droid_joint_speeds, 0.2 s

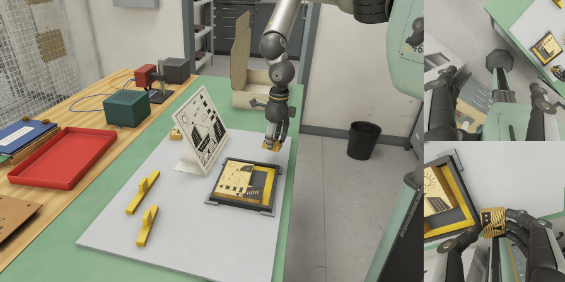R joints 69 98 -110 140 -59 -28 -94, 211 -390 90, 1 -1 -100, -79 -62 0, 39, tips 0 -29 145, 23 27 146, 0 27 147, -23 27 146. L joints 155 36 -101 130 -75 58 -83, 313 125 522, 0 0 -100, 0 -100 0, 126, tips 0 76 145, 23 -74 147, 0 -74 147, -23 -74 147. Torso joints 903. Base. Camera 728 335 611, -32 -79 -52, -92 38 -1

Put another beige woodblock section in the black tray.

[0.03, -0.75, 0.21, -0.01, -0.39, -0.01, 2.42, 0.81, 0.000, 0.000, 0.000, 0.000, 0.000, 0.000, 0.000, 0.000, 0.000, 0.000, 0.000, 0.000, 0.00, 0.00, 0.01, 0.01, 0.00, 0.00, 0.01, 0.00, 0.000, 0.000, 0.000, 0.000, 0.000, 0.000, 0.000, 0.000, 0.000, 0.000, 0.000, 0.000, 0.000, 0.000, 0.000, 0.00]
